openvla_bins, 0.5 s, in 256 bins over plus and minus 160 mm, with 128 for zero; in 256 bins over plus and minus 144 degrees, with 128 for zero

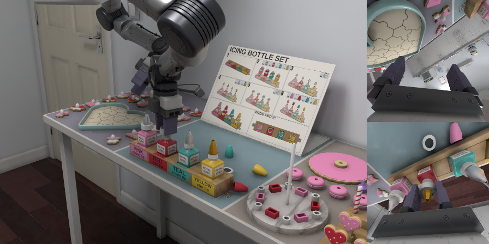R -48 16 1153, 0 93 38, 51 33 -79, 35. L -165 -127 1448, -54 80 -28, 14 -24 -96, 94. Base. Camera 570, 0 -93 -38

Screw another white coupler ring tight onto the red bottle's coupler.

129 128 129 128 128 128 71 128 128 128 128 128 128 255 128 128 128
